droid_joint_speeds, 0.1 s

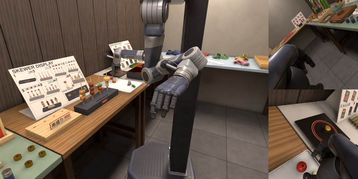R joints 60 9 -53 86 -26 -69 80, 466 -380 61, 22 5 -97, 22 -98 0, 25, tips 15 19 124, 15 75 125, 6 44 74, -10 40 66, -21 39 59. L joints 80 -10 50 119 61 -87 -62, 39 499 212, 20 28 -94, -54 -77 -35, 25, tips 15 -19 124, 15 -75 126, 6 -44 74, -10 -41 66, -21 -39 59. Torso joints 690. Base. Camera 40 967 497, 16 -91 -39, -99 -17 -1

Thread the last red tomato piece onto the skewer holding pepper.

[-0.06, 0.05, 0.00, -0.13, 0.00, 0.06, 0.11, 0.73, 0.000, 0.000, 0.000, 0.000, 0.000, 0.000, 0.000, 0.000, 0.000, 0.000, 0.000, 0.000, 0.000, 0.000, 0.000, 0.00, 0.00, 0.00, 0.00, 0.00, 0.00, 0.00, 0.73, 0.000, 0.000, 0.000, 0.000, 0.000, 0.000, 0.000, 0.000, 0.000, 0.000, 0.000, 0.000, 0.000, 0.000, 0.000, 0.000, 0.000, 0.000, 0.00]
